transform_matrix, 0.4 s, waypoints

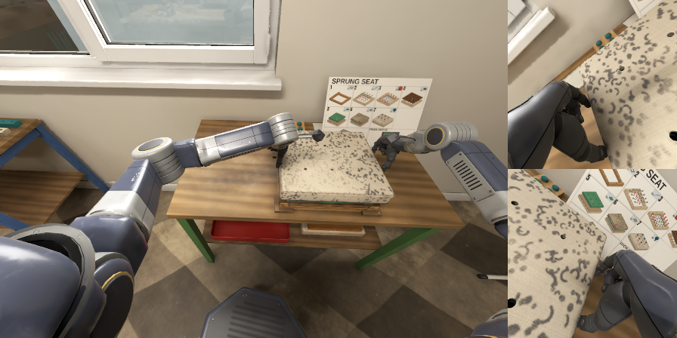R 645 -335 119, 0 3 -100, 99 14 1, 49, tips 10 4 124, 12 91 125, 6 44 69, -10 41 61, -21 40 56. L 592 16 121, 1 -2 -100, -99 -16 0, 46, tips 10 -5 124, 12 -89 125, 6 -44 71, -10 -41 63, -21 -40 57. Base. Head 11 50. Camera 110 13 611, 63 13 -77, 19 -98 0
right matrix: -0.144 0.990 0.003 0.645 0.989 0.144 0.028 -0.335 0.028 0.007 -1.000 0.119; gripper: 0.049; thumb: 0.010 0.004 0.124; index: 0.012 0.091 0.125; middle: 0.006 0.044 0.069; ring: -0.010 0.041 0.061; little: -0.021 0.040 0.056
left matrix: 0.161 -0.987 0.008 0.592 -0.987 -0.161 -0.017 0.016 0.018 -0.005 -1.000 0.121; gripper: 0.046; thumb: 0.010 -0.005 0.124; index: 0.012 -0.089 0.125; middle: 0.006 -0.044 0.071; ring: -0.010 -0.041 0.063; little: -0.021 -0.040 0.057
base: 0.000 0.000 0.000
head: 0.196 0.870

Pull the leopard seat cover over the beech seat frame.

right matrix: -0.156 0.988 0.004 0.645 0.987 0.156 0.031 -0.326 0.030 0.009 -1.000 0.107; gripper: 0.051; thumb: 0.015 0.002 0.124; index: 0.015 0.092 0.126; middle: 0.006 0.044 0.071
left matrix: 0.160 -0.987 0.012 0.592 -0.987 -0.160 -0.029 0.012 0.030 -0.007 -1.000 0.109; thumb: 0.015 -0.005 0.125; index: 0.015 -0.089 0.126; middle: 0.006 -0.044 0.067; ring: -0.010 -0.041 0.059; little: -0.021 -0.040 0.054
